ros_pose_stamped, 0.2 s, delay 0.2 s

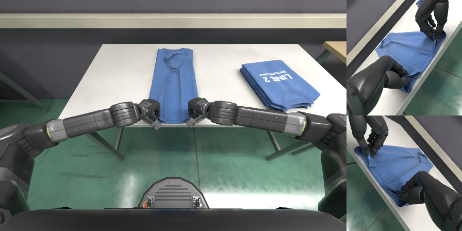R 444 -90 29, 13 5 -99, 90 41 14, 0, tips 15 37 126, 21 51 126, 2 52 127, -13 48 122, -28 48 109. L 437 83 29, 13 -6 -99, -89 43 -14, 0, tips 17 -41 125, 22 -54 127, 3 -46 124, -13 -47 122, -28 -49 109. Base. Head 0 52. Camera 101 0 535, 56 0 -83, 0 -100 0
right_pose: {position: {x: 0.4443, y: -0.0901, z: 0.0293}, orientation: {x: 0.540, y: 0.839, z: 0.058, w: 0.040}}
right_gripper: {position: 0.0000}
right_thumb: {thumb_x: 0.0152, thumb_y: 0.0371, thumb_z: 0.1258}
right_index: {index_x: 0.0214, index_y: 0.0508, index_z: 0.1258}
right_middle: {middle_x: 0.0019, middle_y: 0.0518, middle_z: 0.1266}
right_ring: {ring_x: -0.0126, ring_y: 0.0477, ring_z: 0.1221}
right_little: {little_x: -0.0279, little_y: 0.0485, little_z: 0.1092}
left_pose: {position: {x: 0.4368, y: 0.0826, z: 0.0291}, orientation: {x: -0.530, y: 0.845, z: -0.060, w: 0.038}}
left_gripper: {position: 0.0000}
left_thumb: {thumb_x: 0.0169, thumb_y: -0.0409, thumb_z: 0.1246}
left_index: {index_x: 0.0218, index_y: -0.0542, index_z: 0.1268}
left_middle: {middle_x: 0.0028, middle_y: -0.0461, middle_z: 0.1242}
left_ring: {ring_x: -0.0127, ring_y: -0.0465, ring_z: 0.1219}
left_little: {little_x: -0.0276, little_y: -0.0486, little_z: 0.1094}
base: {forward: 0.0000, left: 0.0000, turn_left: 0.000}
head: {pan: 0.002, tilt: 0.906}

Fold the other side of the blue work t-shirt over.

right_pose: {position: {x: 0.4065, y: -0.0906, z: 0.0256}, orientation: {x: 0.540, y: 0.839, z: 0.057, w: 0.039}}
right_thumb: {thumb_x: 0.0214, thumb_y: 0.0843, thumb_z: 0.0981}
right_index: {index_x: 0.0181, index_y: 0.0253, index_z: 0.1128}
right_middle: {middle_x: 0.0055, middle_y: 0.0366, middle_z: 0.1182}
right_ring: {ring_x: -0.0125, ring_y: 0.0470, ring_z: 0.1218}
right_little: {little_x: -0.0278, little_y: 0.0485, little_z: 0.1092}
left_pose: {position: {x: 0.4013, y: 0.0842, z: 0.0256}, orientation: {x: -0.530, y: 0.845, z: -0.058, w: 0.038}}
left_thumb: {thumb_x: 0.0210, thumb_y: -0.0833, thumb_z: 0.0987}
left_index: {index_x: 0.0182, index_y: -0.0248, index_z: 0.1117}
left_middle: {middle_x: 0.0055, middle_y: -0.0363, middle_z: 0.1183}
base: {forward: 0.0001, left: 0.0000, turn_left: 0.000}
head: {pan: 0.002, tilt: 0.905}
